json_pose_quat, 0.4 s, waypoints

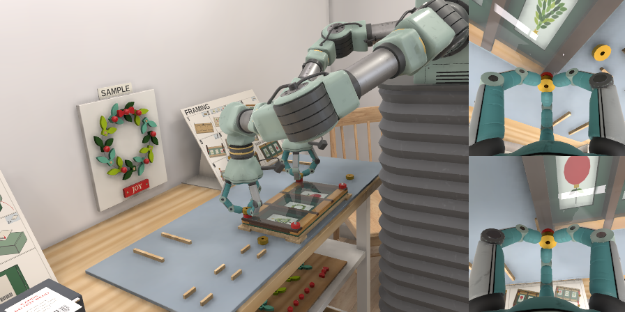R 427 133 52, 0 0 -100, 64 77 0, 20, tips 0 -17 131, 16 10 132, -16 8 132. L 428 414 52, 1 0 -100, -91 43 0, 20, tips 0 18 132, 17 -8 132, -15 -8 132. Base. Camera -157 1192 492, 59 -76 -28, -80 -59 -9
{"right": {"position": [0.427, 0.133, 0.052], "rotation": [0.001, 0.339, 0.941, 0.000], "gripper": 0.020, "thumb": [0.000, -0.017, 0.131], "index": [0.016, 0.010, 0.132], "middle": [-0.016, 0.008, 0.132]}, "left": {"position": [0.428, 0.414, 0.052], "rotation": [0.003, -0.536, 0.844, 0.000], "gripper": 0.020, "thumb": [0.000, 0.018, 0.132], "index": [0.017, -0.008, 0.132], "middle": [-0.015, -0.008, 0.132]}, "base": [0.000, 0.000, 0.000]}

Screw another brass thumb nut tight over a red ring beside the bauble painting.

{"right": {"rotation": [0.001, 0.537, 0.844, -0.002], "gripper": 0.005, "thumb": [0.000, -0.008, 0.126], "index": [0.002, 0.002, 0.122], "middle": [-0.002, 0.000, 0.122]}, "left": {"position": [0.427, 0.414, 0.054], "rotation": [0.002, -0.336, 0.942, -0.002], "gripper": 0.005, "thumb": [0.000, 0.005, 0.124], "index": [-0.003, 0.001, 0.117], "middle": [0.003, 0.002, 0.118]}}
